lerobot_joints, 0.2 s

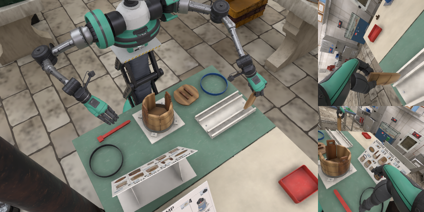R joints -46 73 56 119 98 -67 -9, 372 -369 299, -7 15 -99, 91 42 0, 96, tips 15 -12 123, 21 106 124, 4 106 125, -13 107 122, -28 104 102. L joints 88 48 -100 68 57 -54 28, 640 391 209, -3 36 -93, -100 0 3, 9, tips 16 -35 124, 24 -60 125, 6 -59 126, -10 -41 58, -21 -40 53. Torso joints 405. Base. Camera 1041 -443 1287, -48 26 -84, 53 85 -3
{"right_j1.pos": -46.4, "right_j2.pos": 72.5, "right_j3.pos": 55.6, "right_j4.pos": 118.6, "right_j5.pos": 98.5, "right_j6.pos": -66.9, "right_j7.pos": -9.3, "right_grip.pos": 100, "right_thumb_x.pos": 14.9, "right_thumb_y.pos": -12.1, "right_thumb_z.pos": 123.1, "right_index_x.pos": 21.1, "right_index_y.pos": 105.7, "right_index_z.pos": 124.2, "right_middle_x.pos": 4.0, "right_middle_y.pos": 106.3, "right_middle_z.pos": 125.3, "right_ring_x.pos": -12.5, "right_ring_y.pos": 106.7, "right_ring_z.pos": 121.6, "right_little_x.pos": -28.2, "right_little_y.pos": 104.4, "right_little_z.pos": 102.2, "left_j1.pos": 87.6, "left_j2.pos": 47.8, "left_j3.pos": -99.6, "left_j4.pos": 68.4, "left_j5.pos": 56.7, "left_j6.pos": -54.4, "left_j7.pos": 28.2, "left_grip.pos": 9, "left_thumb_x.pos": 15.7, "left_thumb_y.pos": -35.1, "left_thumb_z.pos": 124.5, "left_index_x.pos": 23.5, "left_index_y.pos": -59.9, "left_index_z.pos": 124.9, "left_middle_x.pos": 5.9, "left_middle_y.pos": -58.5, "left_middle_z.pos": 125.5, "left_ring_x.pos": -9.7, "left_ring_y.pos": -40.7, "left_ring_z.pos": 58.1, "left_little_x.pos": -21.4, "left_little_y.pos": -40.0, "left_little_z.pos": 53.3, "t1.pos": 405.3, "forward.pos": 0.0, "left.pos": 0.0, "turn_left.pos": 0.0}

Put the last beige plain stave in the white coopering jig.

{"right_j1.pos": -46.3, "right_j2.pos": 72.4, "right_j3.pos": 55.7, "right_j4.pos": 118.7, "right_j5.pos": 98.5, "right_j6.pos": -67.0, "right_j7.pos": -9.3, "right_grip.pos": 100, "right_thumb_x.pos": 14.9, "right_thumb_y.pos": -12.0, "right_thumb_z.pos": 123.1, "right_index_x.pos": 21.1, "right_index_y.pos": 105.6, "right_index_z.pos": 124.3, "right_middle_x.pos": 3.9, "right_middle_y.pos": 106.3, "right_middle_z.pos": 125.3, "right_ring_x.pos": -12.6, "right_ring_y.pos": 106.7, "right_ring_z.pos": 121.6, "right_little_x.pos": -28.2, "right_little_y.pos": 104.3, "right_little_z.pos": 102.2, "left_j1.pos": 91.1, "left_j2.pos": 55.0, "left_j3.pos": -99.0, "left_j4.pos": 86.0, "left_j5.pos": 54.5, "left_j6.pos": -60.1, "left_j7.pos": 31.0, "left_grip.pos": 0, "left_thumb_x.pos": 16.2, "left_thumb_y.pos": -48.6, "left_thumb_z.pos": 120.3, "left_index_x.pos": 22.9, "left_index_y.pos": -54.8, "left_index_z.pos": 123.3, "left_middle_x.pos": 5.5, "left_middle_y.pos": -50.8, "left_middle_z.pos": 122.2, "left_ring_x.pos": -9.9, "left_ring_y.pos": -40.9, "left_ring_z.pos": 57.6, "left_little_x.pos": -21.2, "left_little_y.pos": -40.4, "left_little_z.pos": 52.7, "t1.pos": 405.1, "forward.pos": 0.0, "left.pos": 0.1, "turn_left.pos": 0.0}
